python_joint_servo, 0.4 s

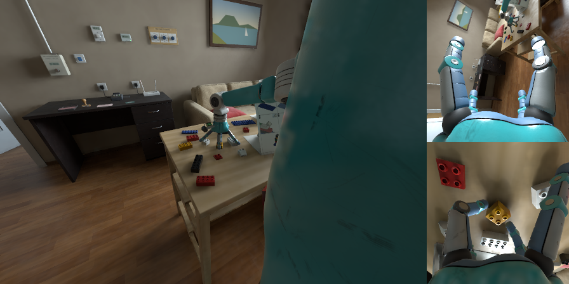R joints 21 58 -24 56 65 -73 56, 400 -617 21, 0 -2 -100, 39 -92 1, 48, tips 0 -31 123, 96 0 109, 0 31 123, -93 0 112. L joints 26 47 18 100 -61 93 -150, 421 311 452, 13 -96 -26, -96 -7 -26, 126, tips 0 73 123, 73 0 123, 0 -73 123, -73 0 123. Torso joints 526. Base. Head -60 30. Camera 122 -78 384, 44 -75 -50, -86 -51 0
right.servo_j([0.363, 1.004, -0.417, 0.979, 1.128, -1.273, 0.970])
right.gripper.move(0.048)
right.move_thumb(0.000, -0.031, 0.123)
right.move_index(0.096, 0.000, 0.109)
right.move_middle(0.000, 0.031, 0.123)
right.move_ring(-0.093, 0.000, 0.112)
left.servo_j([0.461, 0.827, 0.311, 1.749, -1.056, 1.619, -2.610])
left.gripper.move(0.126)
left.move_thumb(0.000, 0.073, 0.123)
left.move_index(0.073, 0.000, 0.123)
left.move_middle(0.000, -0.073, 0.123)
left.move_ring(-0.073, 0.000, 0.123)
torso.move(0.526)
base.move(0.000, 0.000, 0.000)
head.move(-1.041, 0.528)

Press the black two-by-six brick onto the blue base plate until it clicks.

right.servo_j([0.161, 1.158, -0.346, 1.395, 1.068, -1.259, 1.228])
right.move_ring(-0.095, 0.000, 0.110)
left.servo_j([0.460, 0.827, 0.312, 1.750, -1.055, 1.619, -2.610])
head.move(-1.040, 0.528)
